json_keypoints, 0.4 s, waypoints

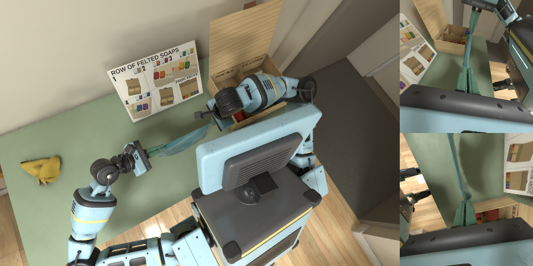R 412 -41 1116, 8 0 -100, 100 0 8, 2. L 411 190 1108, 4 -91 -41, -100 -1 -7, 2. Base. Camera 225 214 1868, 22 -23 -95, -48 -87 10
{"right": {"points": [402.6, -41.6, 1235.7, 401.1, -41.4, 1115.2, 423.0, -41.5, 1117.0]}, "left": {"points": [406.8, 299.4, 1157.1, 400.1, 189.8, 1107.4, 422.0, 190.0, 1109.0]}, "base": [0.0, 0.0, 0.000]}

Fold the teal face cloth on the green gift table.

{"right": {"points": [402.8, -42.0, 1232.8, 400.7, -41.9, 1112.2, 424.1, -42.0, 1114.1]}, "left": {"points": [407.2, 299.3, 1155.3, 399.8, 190.3, 1104.5, 423.2, 190.4, 1106.1]}, "base": [0.0, 0.2, 0.000]}
